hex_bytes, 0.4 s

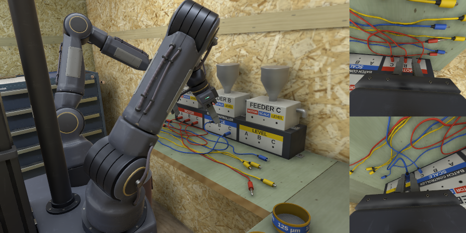R 135 289 873, 42 90 6, -15 0 99, 12. L -15 315 1090, 34 90 26, -62 0 79, 22. Base. Camera 1180, -1 30 96, 100 5 0

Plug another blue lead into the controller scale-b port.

918AB88D766B800497FED83F82175A800800800CD1800800800
